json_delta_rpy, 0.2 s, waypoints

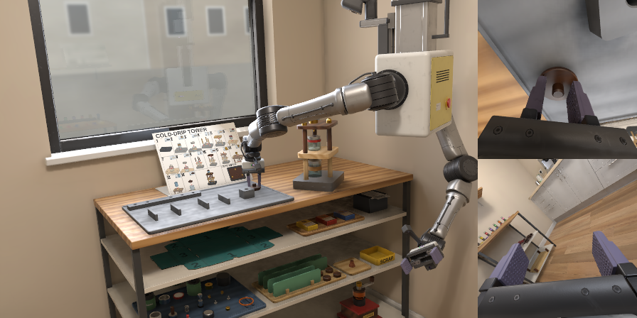R -98 238 682, -7 100 5, 85 8 -52, 94. L 631 133 836, 0 0 -100, 80 60 0, 33. Base. Camera -512 1635 1344, 62 -76 -21, -78 -62 -6

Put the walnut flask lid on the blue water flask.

{"right": {"position": {"x": 0.0, "y": 0.5, "z": 0.6}, "rotation": {"roll": 0.4, "pitch": -0.2, "yaw": 0.1}}, "left": {"position": {"x": 0.0, "y": 0.0, "z": 0.4}, "rotation": {"roll": -0.9, "pitch": 0.1, "yaw": 0.0}, "grip": 0.00}, "base": {"forward": -0.2, "left": 0.0, "turn_left": 0.0}}
